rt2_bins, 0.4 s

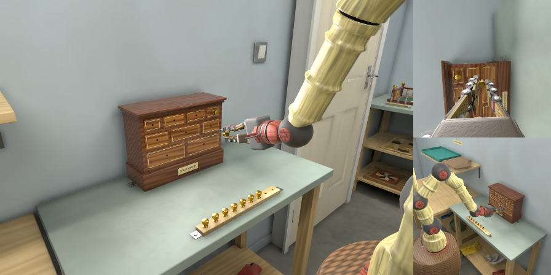R 615 74 155, 93 17 -31, -30 -11 -95, 15. Base. Camera -142 471 462, 86 -36 -35, -39 -92 0

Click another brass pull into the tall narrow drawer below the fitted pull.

0 156 137 132 145 80 142 240 128 128 128
